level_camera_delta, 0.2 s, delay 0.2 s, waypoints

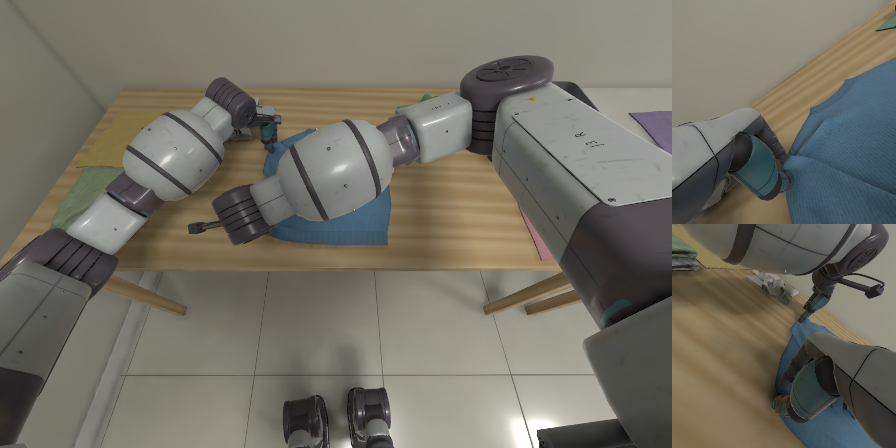R -182 581 341, 0 100 0, -6 0 100, 4, tips 21 39 153, 24 73 155, 9 54 93. L -208 580 639, 0 100 0, -7 0 -100, 4, tips 21 -40 153, 24 -73 155, 9 -55 93. Base. Head -6 60. Camera 1382, 0 86 50, 100 0 0

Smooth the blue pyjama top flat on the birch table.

R500503504501500500497t500505500i500495500m500500500 L499504496500500500496t500498501i500506500m500500500 B500500500
